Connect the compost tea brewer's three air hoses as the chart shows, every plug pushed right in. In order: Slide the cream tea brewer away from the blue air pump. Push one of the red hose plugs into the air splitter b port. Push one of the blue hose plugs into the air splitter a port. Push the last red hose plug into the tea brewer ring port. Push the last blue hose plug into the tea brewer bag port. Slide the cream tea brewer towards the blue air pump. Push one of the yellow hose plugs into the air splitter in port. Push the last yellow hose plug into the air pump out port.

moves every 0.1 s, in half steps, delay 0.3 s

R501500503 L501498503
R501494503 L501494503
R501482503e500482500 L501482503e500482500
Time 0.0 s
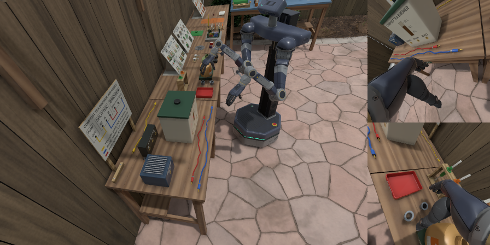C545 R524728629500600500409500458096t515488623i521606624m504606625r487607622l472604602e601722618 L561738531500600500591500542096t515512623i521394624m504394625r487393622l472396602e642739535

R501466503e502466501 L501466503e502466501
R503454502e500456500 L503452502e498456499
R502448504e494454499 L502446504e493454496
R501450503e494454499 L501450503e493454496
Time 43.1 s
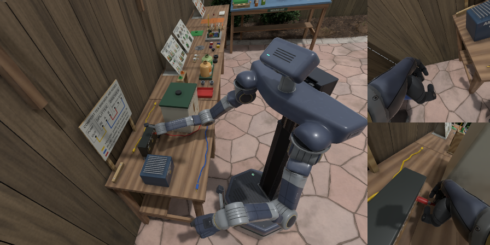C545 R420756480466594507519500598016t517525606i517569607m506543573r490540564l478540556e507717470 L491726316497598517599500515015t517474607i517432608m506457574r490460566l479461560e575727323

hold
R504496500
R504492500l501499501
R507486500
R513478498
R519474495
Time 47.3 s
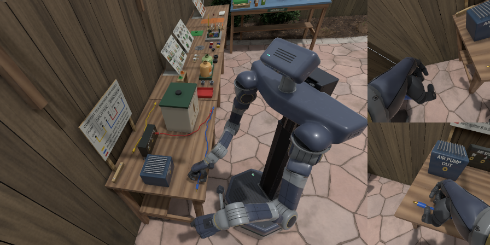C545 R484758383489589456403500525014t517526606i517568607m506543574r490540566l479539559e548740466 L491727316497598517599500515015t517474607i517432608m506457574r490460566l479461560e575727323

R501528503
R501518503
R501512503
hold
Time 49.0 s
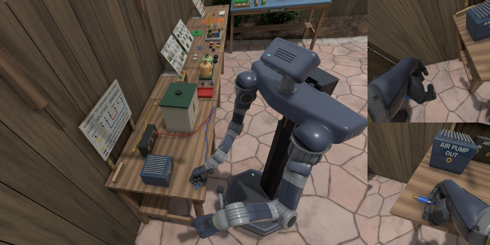C545 R484769382488589456403500526005t518531606i518560608m507543574r490540566l479539559e553740466 L491727316497598517599500515015t517474607i517432608m506457574r490460566l479461560e575727323

Rt500506498i501494497m500500499r500500499l500500499
Rt501515492i503485491m500500497r500500497l500500498
Rt503522486i505478485l500500497
Rt503523485i505478484m500500497r500500497
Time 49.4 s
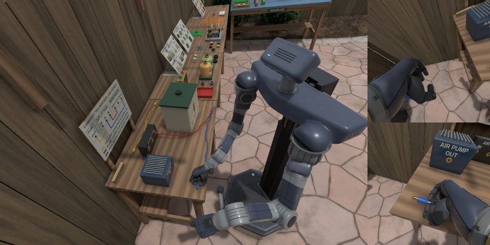C545 R484769382488589456403500526002t518534606i519558608m507543574r490540566l479539559e553740466 L491726316497598517599500515015t517474607i517432608m506457574r490460566l479461560e575727323

Rm500500497r500500497l501501497
Rt502524484i505477483m500500497r500500497
Rm500500497r500500497l501501498
Rt503524484m500500497r500500497l500500498
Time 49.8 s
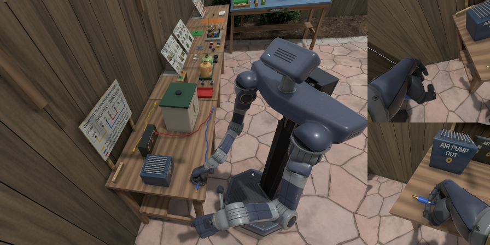C545 R483769382488589456403500526000t518535606i518556608m507543570r490540563l479539556e553740466 L491726316497598517599500515015t517474607i517432608m506457574r490460566l479461560e575727323

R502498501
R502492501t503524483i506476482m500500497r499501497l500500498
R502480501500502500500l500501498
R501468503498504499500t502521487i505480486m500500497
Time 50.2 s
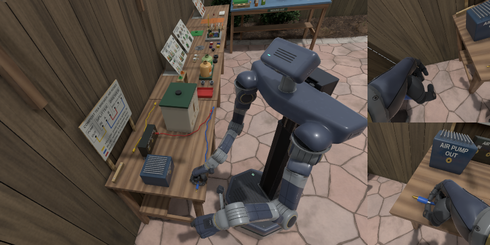C545 R484769382488589456403500526000t518535607i518556609m507544566r491540559l479540553e553740466 L491727316497598517599500515015t517474607i517432608m506457574r490460566l479461560e575727323

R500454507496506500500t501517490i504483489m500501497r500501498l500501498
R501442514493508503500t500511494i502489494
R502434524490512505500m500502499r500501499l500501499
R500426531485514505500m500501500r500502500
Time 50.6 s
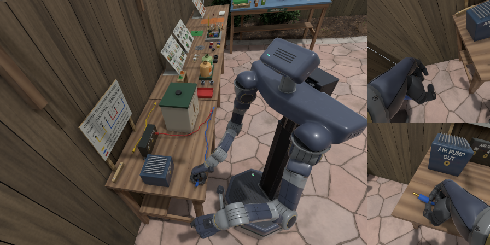C545 R483764382488589456404500528000t519536606i519554608m507544563r490541557l479541551e551740466 L491727316497598517599500515015t517474607i517432608m506457574r490460566l479461560e575727323

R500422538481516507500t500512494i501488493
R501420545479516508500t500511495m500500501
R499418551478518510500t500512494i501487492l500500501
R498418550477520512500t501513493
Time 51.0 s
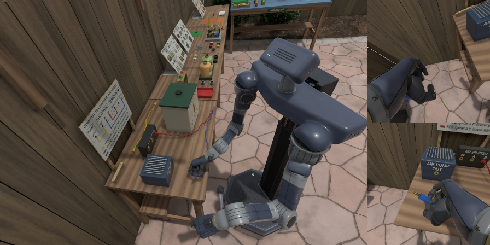C545 R483748387480584449407500537000t519537606i520554608m507545562r490543556l478542550e553740465 L491726316497598517599500515015t517474607i517432608m506457574r490460566l479461560e575727323

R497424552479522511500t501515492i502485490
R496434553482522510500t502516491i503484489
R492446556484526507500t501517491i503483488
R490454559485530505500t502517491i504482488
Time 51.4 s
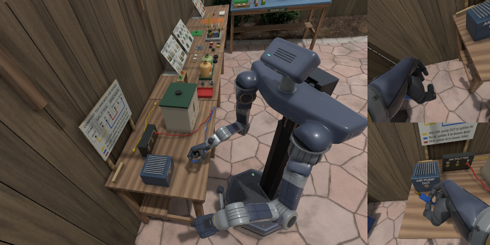C545 R482730398465572440413500550000t518537605i520554608m507545562r490543556l478542551e562741464 L491726316497598517599500515015t517474607i517432608m506457574r490460566l479461560e575727323

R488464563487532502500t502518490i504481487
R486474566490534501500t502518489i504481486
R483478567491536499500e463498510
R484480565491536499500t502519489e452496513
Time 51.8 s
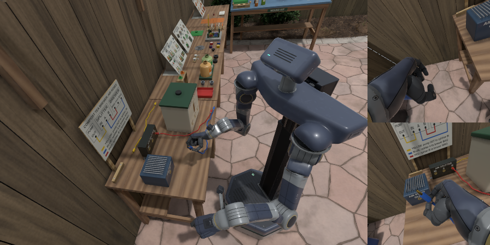C545 R479718410450563440426504567000t518538605i519554608m507545563r490543556l478542551e563741464 L491727316497598517599500515015t517474607i517432608m506457574r490460566l479461560e575727323

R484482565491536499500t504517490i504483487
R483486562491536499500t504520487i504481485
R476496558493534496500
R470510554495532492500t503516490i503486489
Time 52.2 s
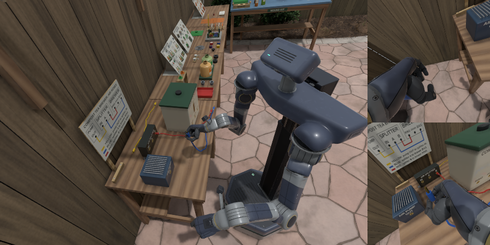C545 R475713425435559452446509584000t517543604i520549606m507545563r490543556l478542551e556741466 L491727316497598517599500515015t517474607i517432608m506457574r490460566l479461560e575727323

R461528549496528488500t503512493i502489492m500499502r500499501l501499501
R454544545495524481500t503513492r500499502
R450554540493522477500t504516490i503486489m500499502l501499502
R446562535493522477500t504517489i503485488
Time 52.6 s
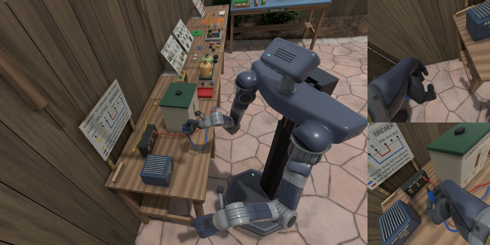C545 R468713438427559467470516594000t516542605i520549607m507545563r490543556l478542551e547739467 L491726316497598517599500515015t517474607i517432608m506457574r490460566l479461560e575727323

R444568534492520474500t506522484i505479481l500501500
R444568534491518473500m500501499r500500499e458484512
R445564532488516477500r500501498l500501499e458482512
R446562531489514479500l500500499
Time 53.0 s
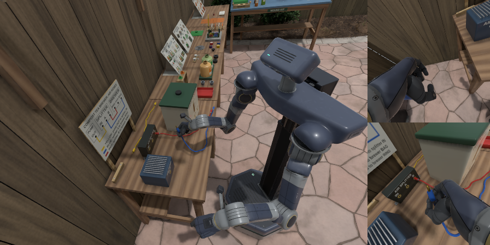C545 R456727447433570476490524597000t516542605i520549607m507544565r490542558l479541553e540737469 L491726316497598517599500515015t517474607i517432608m506457574r490460566l479461560e575727323

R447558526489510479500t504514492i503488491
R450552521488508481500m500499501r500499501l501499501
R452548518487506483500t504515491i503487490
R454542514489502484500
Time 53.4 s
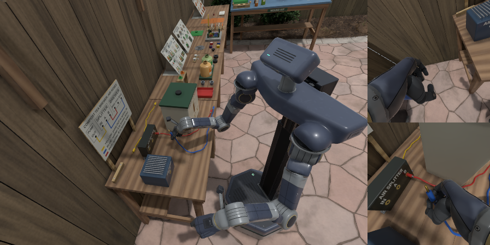C545 R444742454444580477506532594000t516542605i520549607m507545564r490543556l478542551e531734471 L491727316497598517599500515015t517474607i517432608m506457574r490460566l479461560e575727323

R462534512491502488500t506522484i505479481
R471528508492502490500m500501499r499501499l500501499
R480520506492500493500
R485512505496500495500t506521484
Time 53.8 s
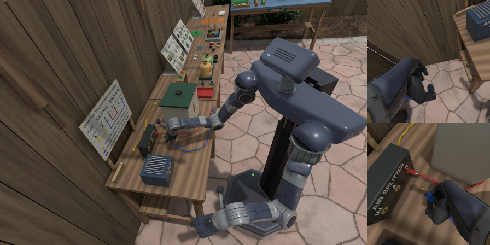C545 R433753457454584471515539591000t515542605i519549608m507544564r490542558l479541552e522729471 L491726316497598517599500515015t517474607i517432608m506457574r490460566l479461560e575727323

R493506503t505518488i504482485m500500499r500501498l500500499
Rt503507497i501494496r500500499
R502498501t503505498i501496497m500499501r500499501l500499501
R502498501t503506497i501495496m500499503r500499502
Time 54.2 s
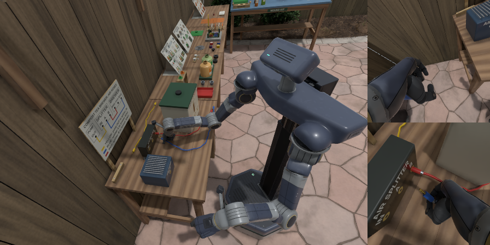C545 R429758458459585468518542589000t515542605i520549608m507545563r490543557l478542551e517726470 L491726316497598517599500515015t517474607i517432608m506457574r490460566l479461560e575727323

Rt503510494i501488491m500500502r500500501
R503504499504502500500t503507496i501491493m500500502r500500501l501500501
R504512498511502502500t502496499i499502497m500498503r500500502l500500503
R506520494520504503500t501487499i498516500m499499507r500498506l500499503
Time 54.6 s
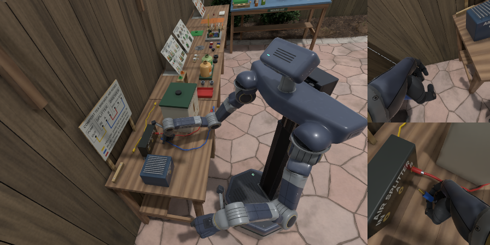C545 R428758458459585468518542589000t516542606i521550608m507544564r490542557l478541552e517726470 L491726316497598517599500515015t517474607i517432608m506457574r490460566l479461560e575727323

R509528494526506504500t501484502i498519500m499500504r500499504l501498506
R509532494530506504500i497516501m500500504
R509532494530506504500t500493501i498510499m500501506r500500502
R508522495523504505500i499504500r500500502
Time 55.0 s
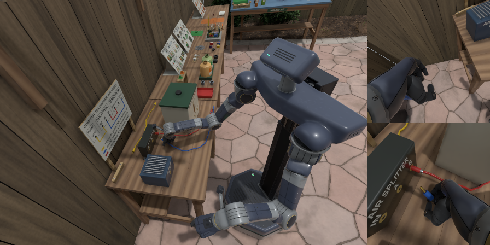C545 R429761458457588479520532593001t517534605i519559608m506543569r490541561l478540555e517726469 L491726316497598517599500515015t517474607i517432608m506457574r490460566l479461560e575727323

R507514497514502504500i500499500m500501503r500500502l500500501
R503506499508502502500r500500502
Rm500499499
Rr500499501
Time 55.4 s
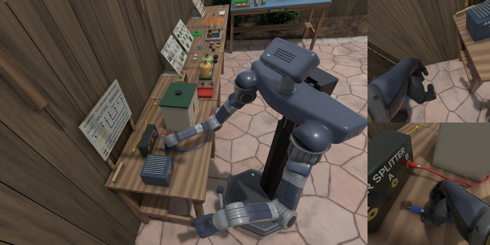C545 R430768457454589497522514596018t517525606i517572608m506544575r490541564l479539559e518727466 L491727316497598517599500515015t517474607i517432608m506457574r490460566l479461560e575727323

Rt499499501
hold
hold
Rt499499502
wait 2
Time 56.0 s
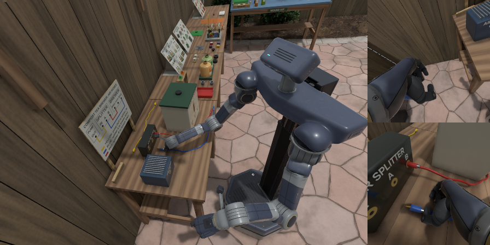C545 R430768457453588500523512597017t517524606i517570608m506543574r490540566l479539560e518727465 L491727316497598517599500515015t517474607i517432608m506457574r490460566l479461560e575727323

hold
R502498501t500500501i500499500e492496505
R502490501t500504499i501496499m500500499r500500499l500500499
R498478499500498500500t500508497i501492497m500500497r500500497l501500497
R498468496500496500500t501511496i502490496
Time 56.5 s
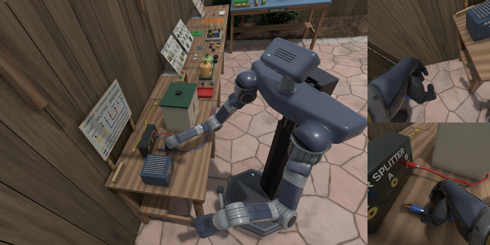C545 R430768457453588500523512597017t517525607i517570608m506543574r490540566l479539560e517727466 L491726316497598517599500515015t517474607i517432608m506457574r490460566l479461560e575727323

R493466489498492499500t500498501i499502501m500500501r500500501l500500501
R490472482497490501500l500500502
R489480484497492501500
R493488489498494499500i500502501
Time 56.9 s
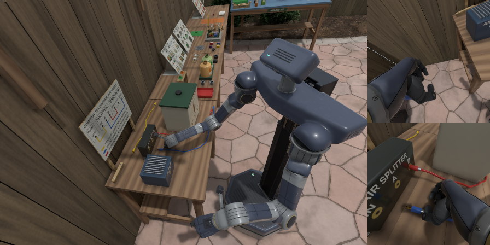C545 R430764457453588499521512597006t517532604i518562605m506543572r490540563l479539557e516726466 L491726316497598517599500515015t517474607i517432608m506457574r490460566l479461560e575727323

R496494495500496500500
R501496498
hold
hold
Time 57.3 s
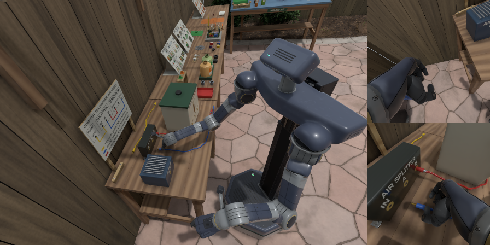C545 R427759453454588495515514598014t517526607i517568608m506543574r490540566l479539559e514725465 L491726316497598517599500515015t517474607i517432608m506457574r490460566l479461560e575727323

R500508500
R499518497500498500500
R497526493
R498532492500498500500
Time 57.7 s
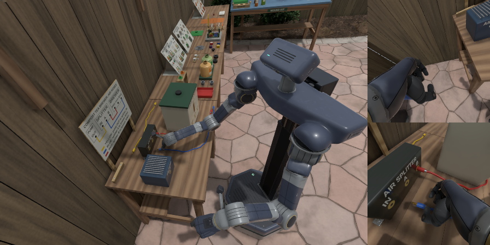C545 R427759453453588495514514598014t517526607i517568608m506543574r490540566l479539559e514725465 L491726316497598517599500515015t517474607i517432608m506457574r490460566l479461560e575727323

R499530495
R501524498
R501516498
R503510499
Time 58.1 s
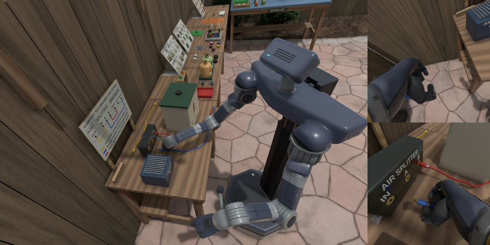C545 R426765451454588494513514598014t517526607i517568608m506543574r490540566l479539559e515725464 L491726316497598517599500515015t517474607i517432608m506457574r490460566l479461560e575727323

hold
hold
Rt501504500i500496501
Rt500505500
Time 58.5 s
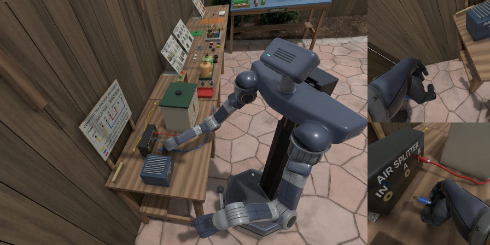C545 R426768451453588494513513598014t517526607i518567607m506543574r490540566l479539559e515725464 L491726316497598517599500515015t517474607i517432608m506457574r490460566l479461560e575727323

Ri500496501
Rt500503500i500495501
hold
Rt500502499i500495500
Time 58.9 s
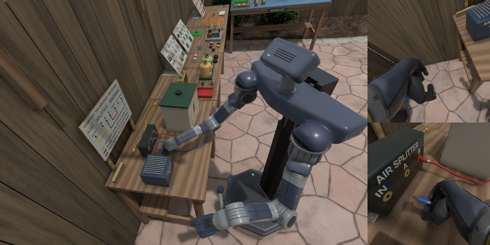C545 R426768451453588494513513598009t517530607i518564607m506543574r490540566l479539559e515725464 L491726316497598517599500515015t517474607i517432608m506457574r490460566l479461560e575727323

Rt500502500i500495500
Rt500503500i500495500
Rt500499500i500500501
Rt501503498i501497498m500500499r500500499l500500499
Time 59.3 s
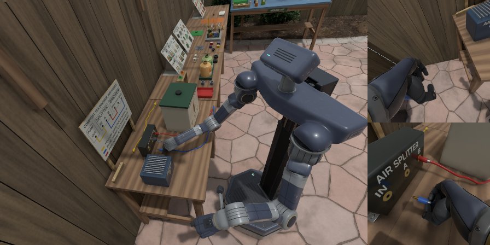C545 R426768451454588494513513598003t517533606i518559607m506543574r490540566l479539559e515725464 L491726316497598517599500515015t517474607i517432608m506457574r490460566l479461560e575727323

Rt501505497i501495497m500500498r500501498
Rm500500497l500501498
Rt500506497r500501498
Rt500507497i501494497m500500498r500500498l501501498
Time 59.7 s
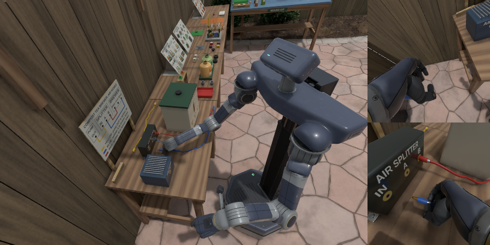C545 R426769451454588494513513598002t518533606i519557607m506543573r490540565l479539559e515725464 L491726316497598517599500515015t517474607i517432608m506457574r490460566l479461560e575727323

Ri501493497
Rt500508496m500501498
R502498501497500501500t501509495i502492496r500500499l500500499
R503492502496500500500
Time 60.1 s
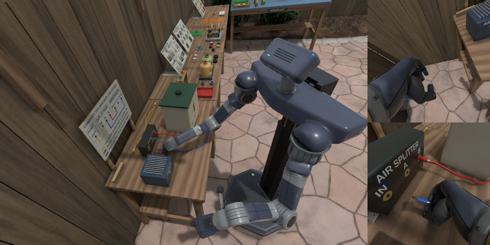C545 R426769451454588494513513598001t518534607i519557607m506543571r490541563l479540557e515725464 L491726316497598517599500515015t517474607i517432608m506457574r490460566l479461560e575727323

R503482507492500498500t501510495i502490495m500500499
R504474509489502498500t501511495i501489494m500500498r500501498l500500499
R505470515485502498500t501511494i501488493m500500497r500501497l500501498
R506470518482502496500t501512494m500500497
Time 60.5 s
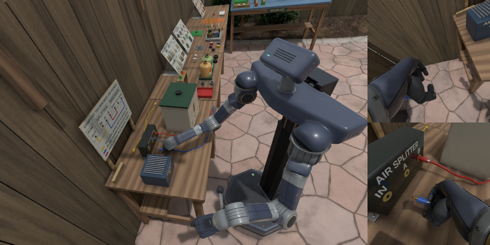C545 R426768451454588492513516598002t518534606i520557608m506544569r490541561l479540556e515725464 L491727316497598517599500515015t517474607i517432608m506457574r490460566l479461560e575727323

R505474522480502495500m500500497r500501497l501501498e497496520
R505476522479502496500m500500497l500501498e499496521
R506482520479502496500
R507488519482502496500t502512493m500501499r499501498l500501498
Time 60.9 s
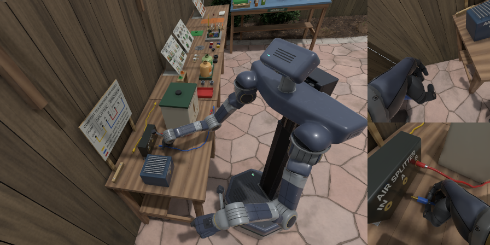C545 R427762454456588482515527595001t517534607i521557609m506544566r490542559l478541554e516726466 L491726316497598517599500515015t517474607i517432608m506457574r490460566l479461560e575727323

R505492515488500497500
R504494509494500499500
R502498504496500500500
hold
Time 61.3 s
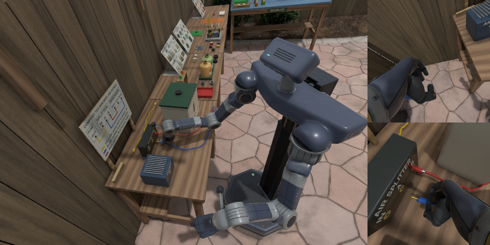C545 R428758458458586470518540590000t517535606i522555608m506545563r490543556l478542551e517725470 L491726316497598517599500515015t517474607i517432608m506457574r490460566l479461560e575727323

hold
hold
R498502503500500496500
R491504506499502490500
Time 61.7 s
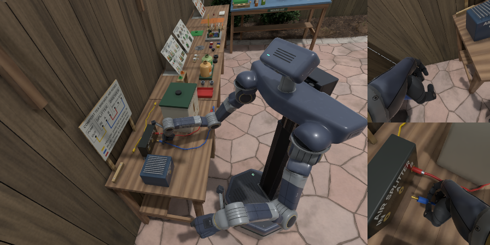C545 R428758458459585467518543589000t517536606i522555608m506545563r490543556l478542551e517726471 L491727316497598517599500515015t517474607i517432608m506457574r490460566l479461560e575727323

R484506507498504485500
R479508508497504482500
R481506507498504485500
R490504505497502489500t502512494i499488493m500500499
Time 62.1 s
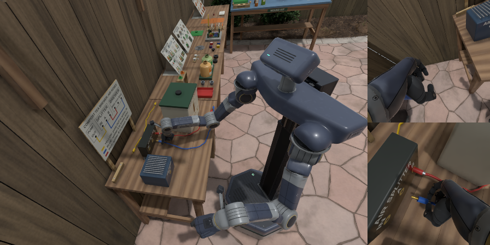C545 R427759459463587467521542588000t517536606i522555608m506545563r490543556l478542551e515724471 L491726316497598517599500515015t517474607i517432608m506457574r490460566l479461560e575727323

R496502502
Rt502511495i499489494
hold
hold
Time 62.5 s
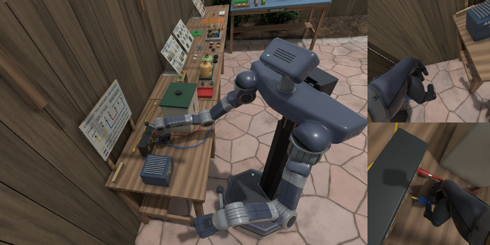C545 R423761460472590466527541587000t516536606i522555608m506545563r490543556l478542551e507717469 L491727316497598517599500515015t517474607i517432608m506457574r490460566l479461560e575727323

hold
R498494503
R494490506
R491492506
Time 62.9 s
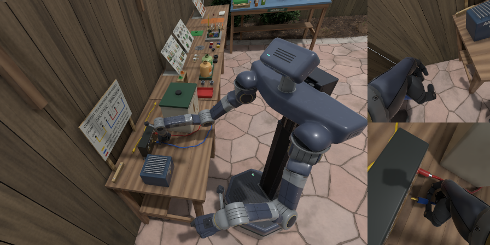C545 R423761460472590466527541587000t516536606i523555608m506545562r490543556l478542551e506716469 L491726316497598517599500515015t517474607i517432608m506457574r490460566l479461560e575727323

R489496503
R490494501
R492488498
R493486496
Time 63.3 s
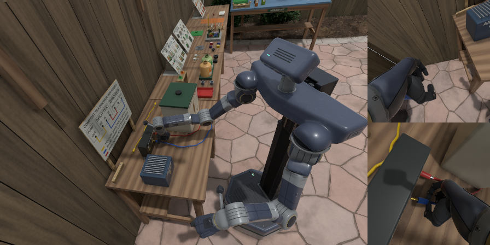C545 R421760461472590466527541587000t516536606i523555608m506545562r490543556l478542551e504714469 L491726316497598517599500515015t517474607i517432608m506457574r490460566l479461560e575727323

R493486496t503514493i499486491
R488488497t503516491i499484489
R482490499t504518489i501482487
R481492500t506520487i504480485
